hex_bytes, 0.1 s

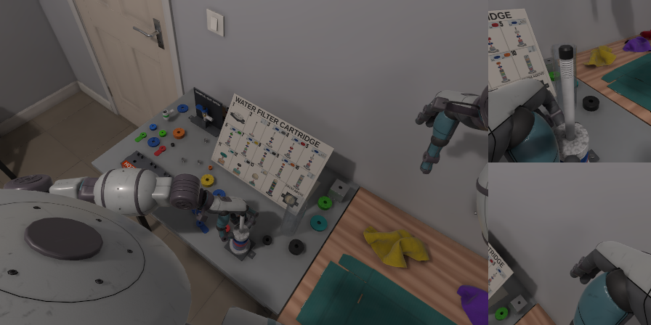R 425 497 437, 0 100 0, 31 0 95, 119, tips 21 -14 152, 30 130 154, 6 130 155. L 30 955 412, 26 88 -40, -85 1 -53, 27, tips 25 -26 133, 25 -91 135, 9 -56 79. Base. Camera 1063, 4 81 59, 100 -4 0

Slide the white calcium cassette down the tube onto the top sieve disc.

8008008008008008000008008008008008008008008008007ED7FF822800800800E62800800800800800800800800800800800800
